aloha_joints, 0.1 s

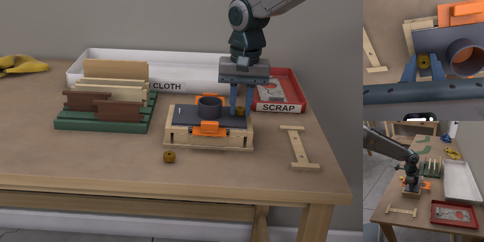R joints 14 32 26 96 -17 55 41, 589 39 76, 1 -1 -100, 39 92 -1, 23. Torso joints 434. Camera -186 422 496, 84 -26 -47, -28 -96 2
[0.250, 0.564, 0.451, 1.671, -0.301, 0.968, 0.714, 0.21, 0.434]

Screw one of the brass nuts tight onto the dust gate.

[0.154, 0.543, 0.316, 1.673, -0.211, 0.951, 1.163, 0.14, 0.434]
